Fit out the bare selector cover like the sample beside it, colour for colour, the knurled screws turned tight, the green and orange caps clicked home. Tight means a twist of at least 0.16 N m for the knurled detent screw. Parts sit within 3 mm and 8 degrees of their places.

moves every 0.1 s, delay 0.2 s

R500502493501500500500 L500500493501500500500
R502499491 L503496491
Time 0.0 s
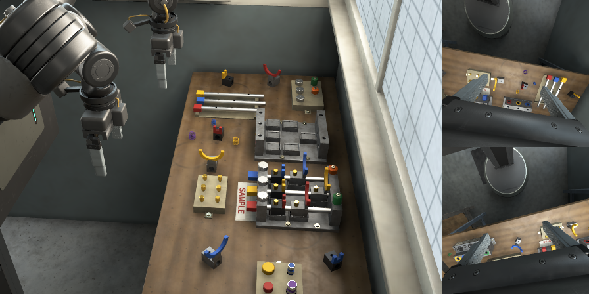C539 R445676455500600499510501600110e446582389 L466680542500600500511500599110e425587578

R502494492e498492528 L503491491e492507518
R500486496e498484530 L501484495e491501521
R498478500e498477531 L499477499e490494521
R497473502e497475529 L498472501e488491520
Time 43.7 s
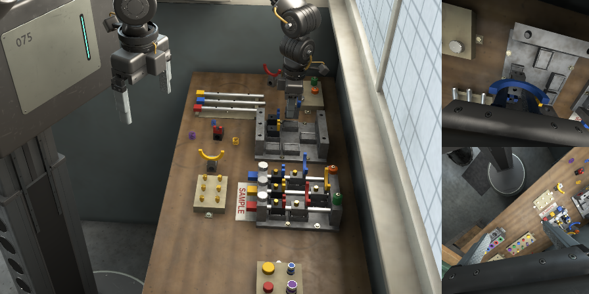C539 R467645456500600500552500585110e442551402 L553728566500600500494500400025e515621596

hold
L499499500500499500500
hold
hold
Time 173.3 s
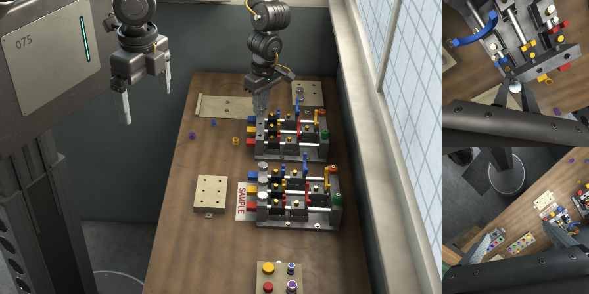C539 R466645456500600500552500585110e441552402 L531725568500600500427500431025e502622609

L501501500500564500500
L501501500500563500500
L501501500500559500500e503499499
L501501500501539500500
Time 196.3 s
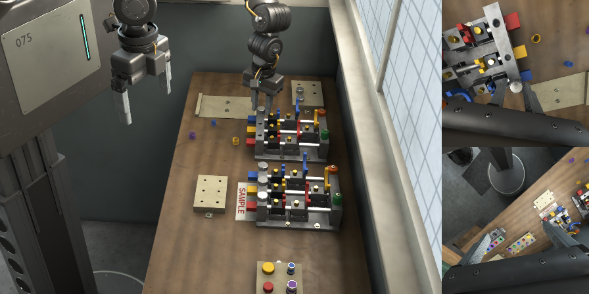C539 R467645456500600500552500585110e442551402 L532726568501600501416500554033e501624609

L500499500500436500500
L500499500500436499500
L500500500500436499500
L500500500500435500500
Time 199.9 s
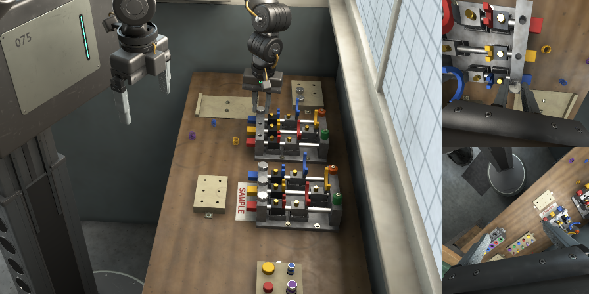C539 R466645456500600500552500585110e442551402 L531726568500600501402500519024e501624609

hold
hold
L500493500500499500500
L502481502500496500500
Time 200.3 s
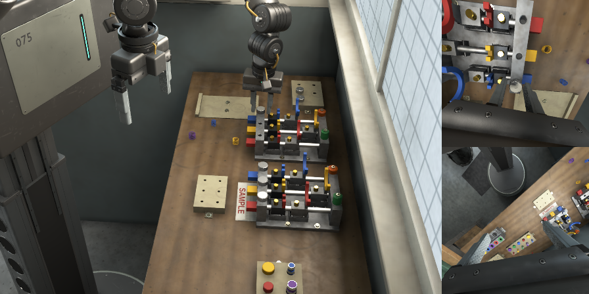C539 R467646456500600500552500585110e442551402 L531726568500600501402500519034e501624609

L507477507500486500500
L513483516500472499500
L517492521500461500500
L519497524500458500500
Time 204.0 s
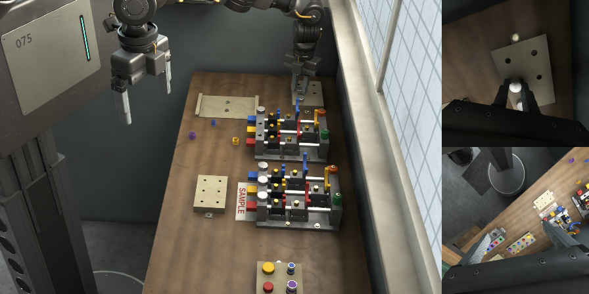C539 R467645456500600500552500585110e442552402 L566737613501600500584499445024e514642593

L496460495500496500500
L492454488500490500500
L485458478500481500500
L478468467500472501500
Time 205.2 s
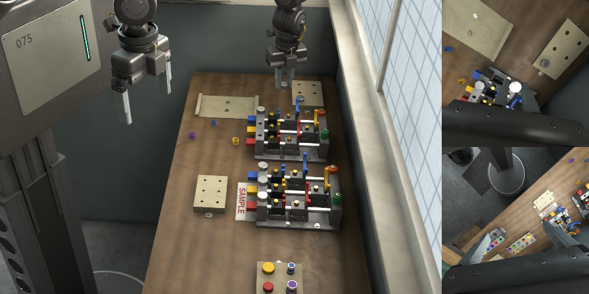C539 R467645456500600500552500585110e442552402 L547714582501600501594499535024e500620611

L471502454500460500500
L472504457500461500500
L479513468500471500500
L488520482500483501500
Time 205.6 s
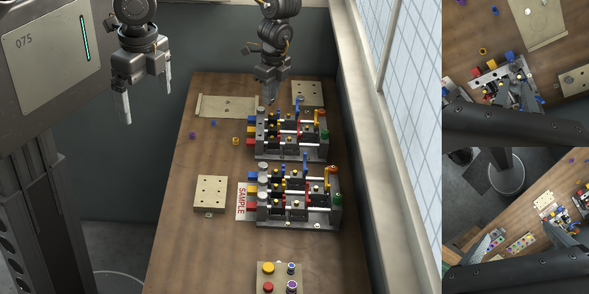C539 R467645456500600500552500585110e442552402 L536715563501600501561499579024e503625608

L495516493500492501500
hold
L500500500
hold
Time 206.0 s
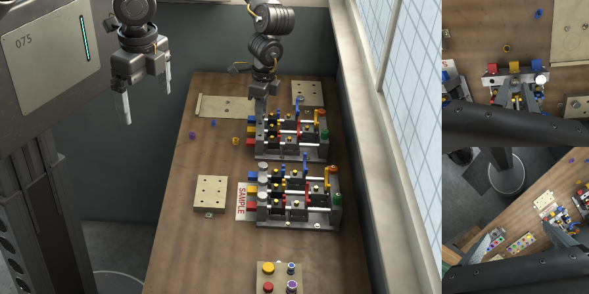C539 R467645456500600500552500585110e442552402 L530721554500600501536500593024e506632604

hold
L500504499
L500508500499501499500
L500510500e500500499
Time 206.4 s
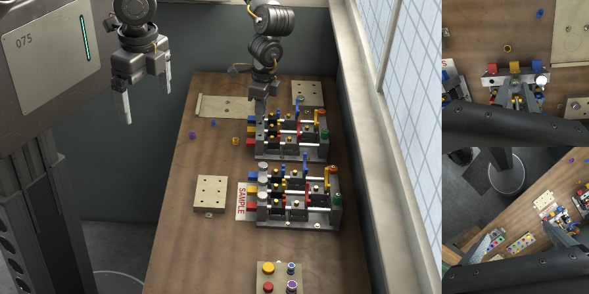C539 R467645456500600500552500585110e442552402 L530721554500600501535500594024e506632604

L500508500500504500500e501500499
L500504499500524500500
L499501500500546500500
L499501499500559500500
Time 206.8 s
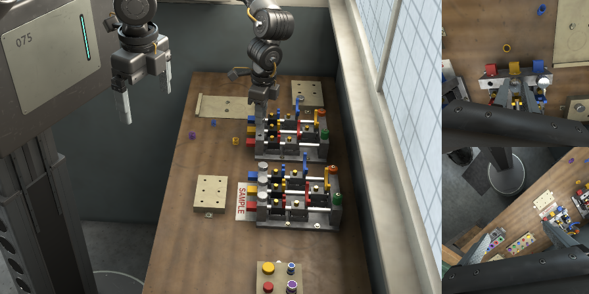C539 R467645456500600500552500585110e442551402 L530724554501600500536500593024e506632604

L499501499500562500500
L499501499500562500500
L499501499500562500500
L499501499500562500500
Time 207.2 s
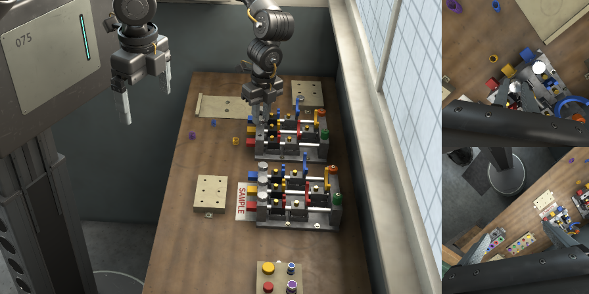C539 R467646456500600500552500585110e442551402 L530724554501600500589499545024e506632604

L499501499500562500500
L500501499500563500500
L500501499500563500500
L500501499500562500500
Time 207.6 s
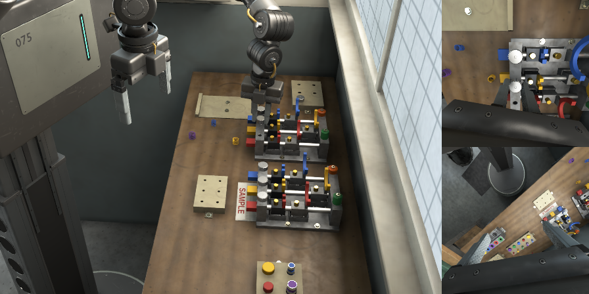C539 R467646456500600500552500585110e442551402 L530724554501600500592499462024e506632604

L500501499500562500500
L500501499500563500500
L500501499500562500500
L500501499500562500500
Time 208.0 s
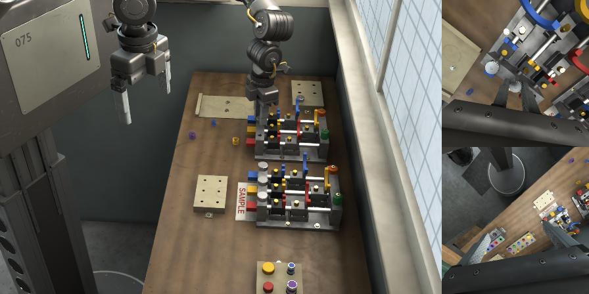C539 R467645456500600500552500585110e442551402 L530725554501600500541500409024e506632604

L500501499500562500500
L500501499500563500500e502498498
L500501499500562500500
L500501499500562500500
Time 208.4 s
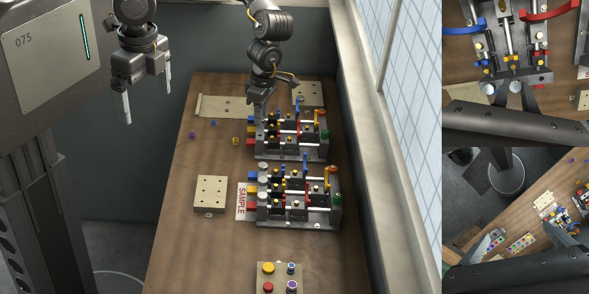C539 R467645456500600500552500585110e442551402 L530725554501600500447500415024e506632604

L500501499500561500500
L500501499500562500500
L500501499500563500500
L499501499500562500500
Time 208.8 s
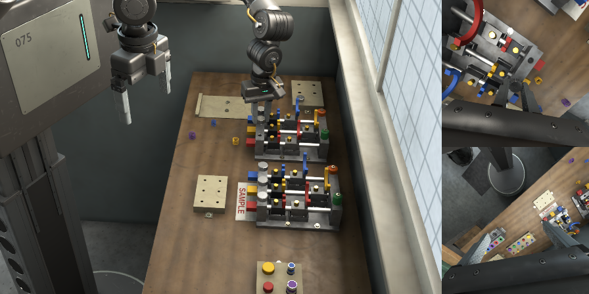C539 R467645456500600500552500585110e442551402 L530725554501600500401501484024e507631604

L499501499500558500500
L499501499500539500500
hold
L499501499500503500500
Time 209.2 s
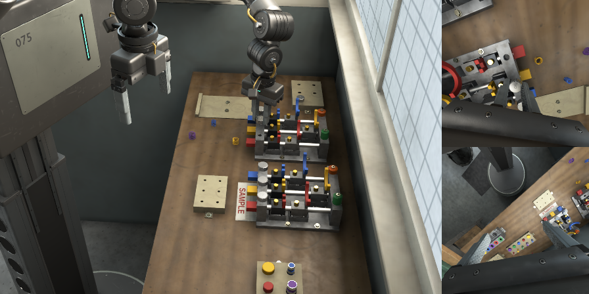C539 R467645456500600500552500585110e442551402 L530725554501600500423500564024e507631604

hold
hold
L499501499500500500510
L499501499500500500508
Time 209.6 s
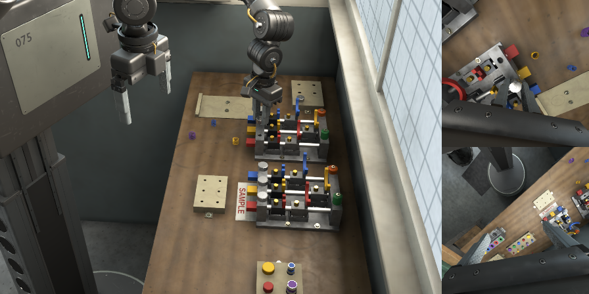C539 R467645456500600500552500585110e442551402 L530725554501600500433500574024e507631604

hold
hold
L500499500500487500500
L500499500500465500500
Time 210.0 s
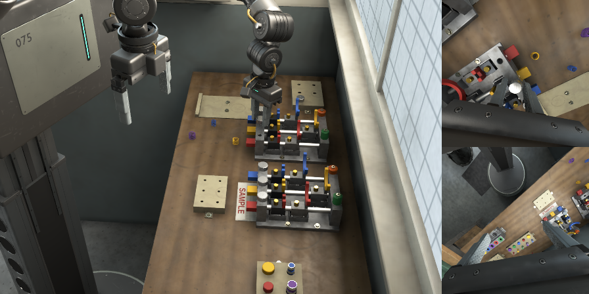C539 R467646456500600500552500585110e442551402 L530725554500600500433500575033e507632603

L500499500500448500500
L500500500500442500500
L500500499500441500500
L500500499500441500500
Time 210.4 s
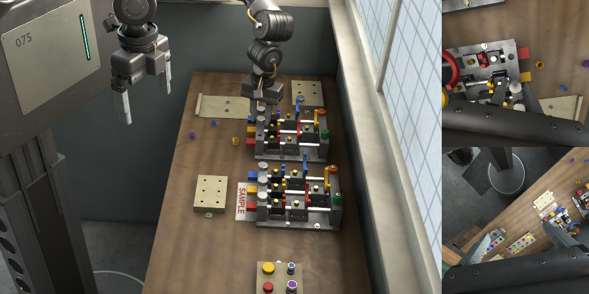C539 R467645456500600500552500585110e442551402 L530725554500600500409500542032e507632604

L500500500500441500500
L500500500500440500500
L499499500500441500500e501496500
L499499500500441500500
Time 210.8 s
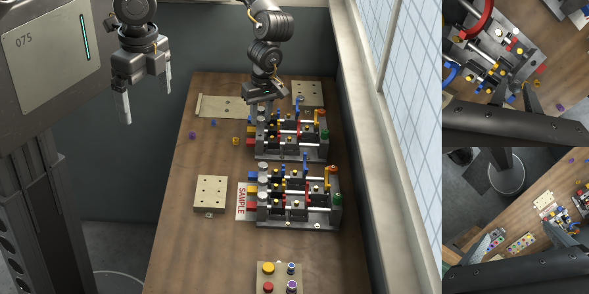C539 R467645456500600500552500585110e442551402 L530725554500600500408500462032e506632604

L500499500500441500500
L500500500501440500500
L500500500501441500500
L500500499500441500500
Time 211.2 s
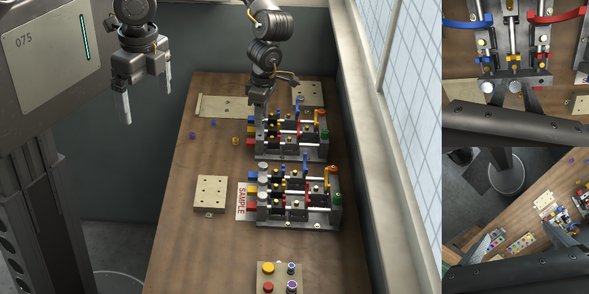C539 R467645456500600500552500585110e442551402 L530725554501600500475500403032e507631604

L500499499500441500500
L499499500500440500500
L499500500500440500500
L500500500500440500500
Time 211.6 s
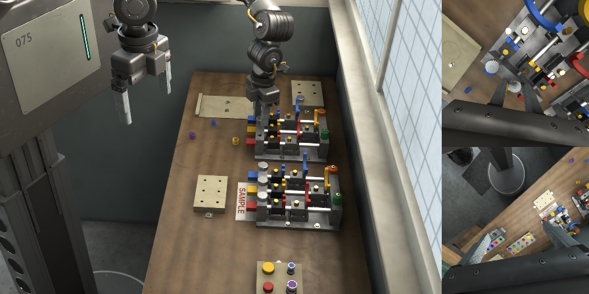C539 R467645456500600500552500585110e442551402 L530725554500600500545500411032e507632604

L500500500500441500500
L500500500500441500500
L500499500500441500500
L500499499500441500500
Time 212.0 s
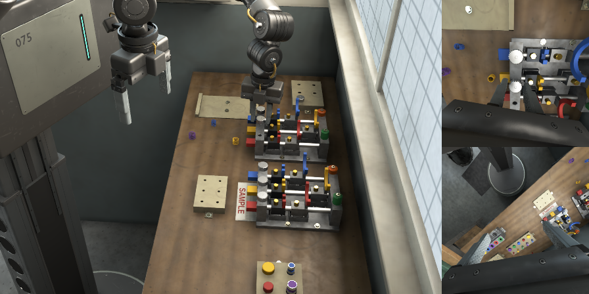C539 R467645456500600500552500585110e442551402 L530725554500600500599499484032e506632604

L499500499500440501500
L499500500500441501500
L500500500500441500500
L500499500501441500500
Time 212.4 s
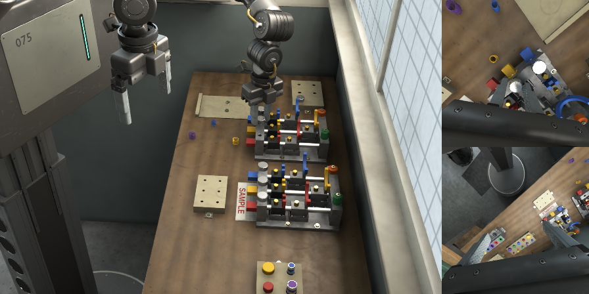C539 R467645456500600500552500585110e442551402 L530725554500600500585500553032e506633604

L499500500501441500500
L499500500500440500500e501498499
L500500499500453500467
L500499499500475500500
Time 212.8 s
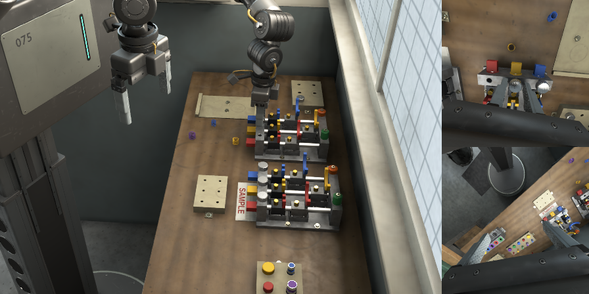C539 R467645456500600500552500585110e442551402 L530725554500600500509500600032e506633604

hold
hold
hold
hold
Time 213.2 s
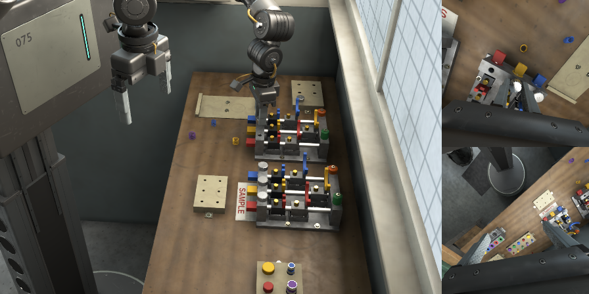C539 R467645456500600500552500585110e442551402 L530725554500600500476500597025e506633604

L500500499500512500500
L500500499499534500500
L500500499499552500500
L500500499499559500500
L500500499500559500500
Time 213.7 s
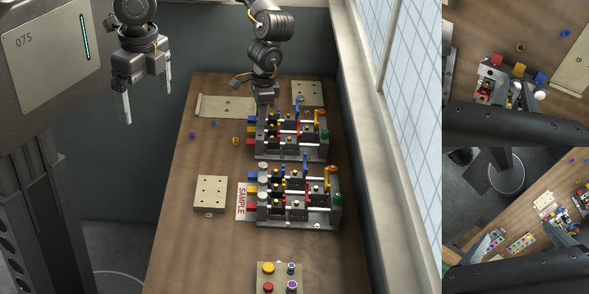C539 R467645456500600500552500585110e442551402 L530725554500600500496500600024e506633604

L500500499500559500500
L500500499499559500500
L500500499499559500500
L499500499500559500500
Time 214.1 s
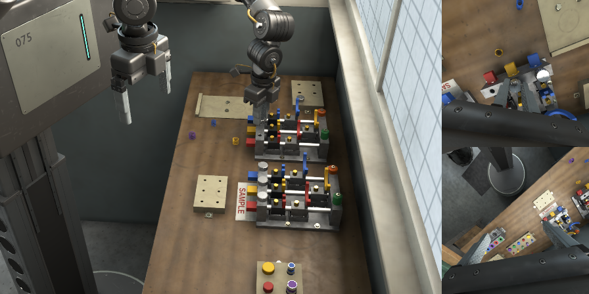C539 R467645456500600500552500585110e442551402 L530725554500600500570499571024e506633604

L499500499500560500500
L499500499500560501500
L499500499500559501500
L499500499500559500500
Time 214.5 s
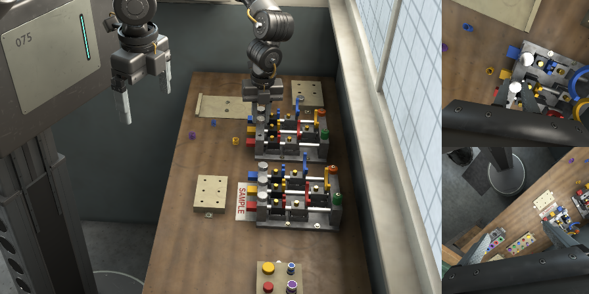C539 R467645456500600500552500585110e442551402 L530725554501600500600499507024e506633604

L499500499500560500500
L499500499500560501500
L499500499500559501500
L499500499500559501500
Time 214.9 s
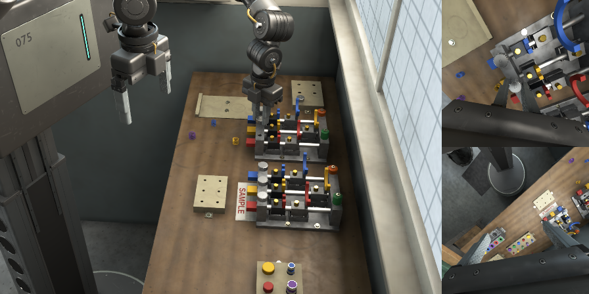C539 R467645456500600500552500585110e442551402 L530725554501600500565500424024e506633604

L499500499500559500500e502496499
L499500499500559500500
L499500499500560501500
L499500499500560501500
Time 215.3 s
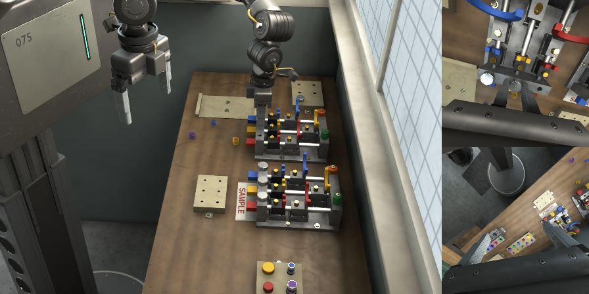C539 R467645456500600500552500585110e442551402 L530725554501600500489500401024e507632603

L499500499500559500500
L499500499499560500500
L499500499499560501500
L499500499500560500500
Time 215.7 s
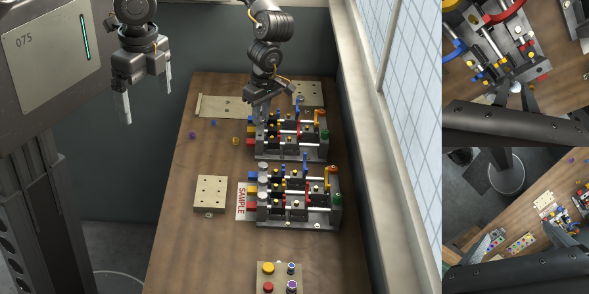C539 R467645456500600500552500585110e442551402 L530725554500600500425501433024e507632603

L499500499500559500500
L499500499500559501500
L499500499500559501500
L500500499500547501500
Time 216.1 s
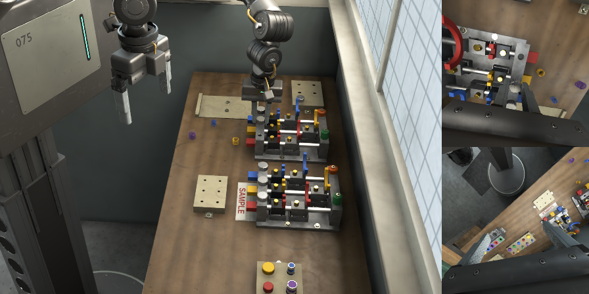C539 R467645456500600500552500585110e442551402 L530725554501600500402501520024e507632603

L500500499500525501500
hold
hold
hold
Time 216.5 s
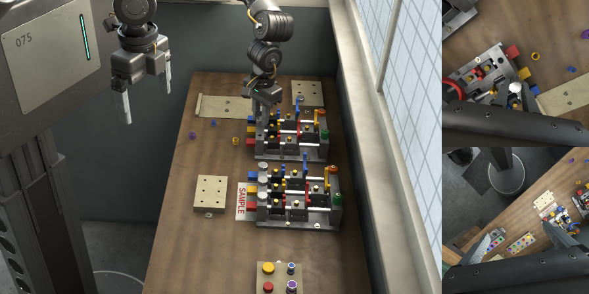C539 R467645456500600500552500585110e442551402 L530725554501600500432500573024e507632603

L500500499500500500510
L500500499500500500508
hold
L500500500
L500500500500487500500
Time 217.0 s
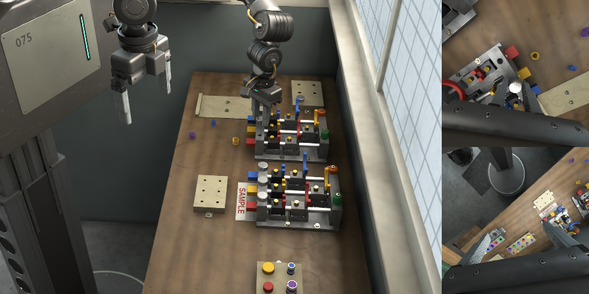C539 R467645456500600500552500585110e442551402 L530725553501600500434500575034e507632603

L499500501500465500500
L499499500500448500500
L500499500500442500500
L500500500500441500500
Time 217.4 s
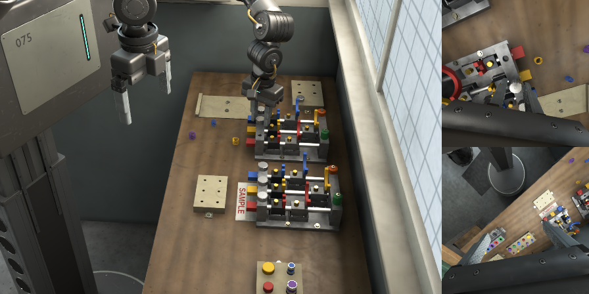C539 R467645456500600500552500585110e442551402 L530725554500600500414500551032e507632603

L500500500500441500500
L500500500500440500500
L500500500500440500500
L499500500500441500500
